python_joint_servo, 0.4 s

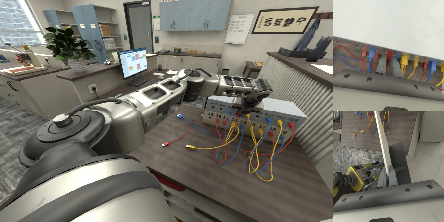R joints 131 65 -121 81 -42 88 -35, 450 -325 328, 4 58 -81, 77 -54 -34, 4. L joints 91 20 -102 48 71 -67 65, 689 244 152, 44 25 -86, 50 -87 0, 14. Torso joints 462. Base. Head 55 35. Camera 88 71 503, 47 67 -57, 82 -57 0
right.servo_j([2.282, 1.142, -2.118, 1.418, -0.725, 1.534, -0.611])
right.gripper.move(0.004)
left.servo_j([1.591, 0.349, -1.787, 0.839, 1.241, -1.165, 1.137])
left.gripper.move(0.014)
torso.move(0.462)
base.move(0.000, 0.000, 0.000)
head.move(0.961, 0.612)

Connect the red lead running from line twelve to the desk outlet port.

right.servo_j([2.293, 1.139, -2.130, 1.412, -0.713, 1.540, -0.612])
right.gripper.move(0.000)
left.servo_j([1.618, 0.367, -1.845, 0.895, 1.247, -1.138, 1.192])
left.gripper.move(0.028)
base.move(0.001, 0.000, 0.000)
